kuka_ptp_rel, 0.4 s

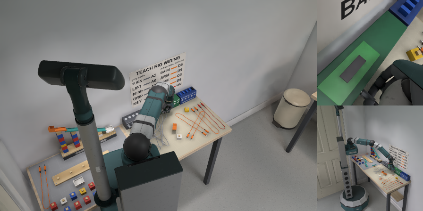R joints 34 86 48 39 44, 605 -329 32, -4 53 -85, 22 -82 -53, 0, tips 18 36 106, 19 55 107, 7 45 63. Torso joints 796. Base. Camera -613 160 1449, 66 -24 -71, -34 -94 1

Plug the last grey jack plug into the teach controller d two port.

PTP_REL {A1 -0.56, A2 1.68, A3 -3.52, A4 1.97, A5 0.95}
SET_base({forward -0.1, left 0.0, turn_left -0.05})
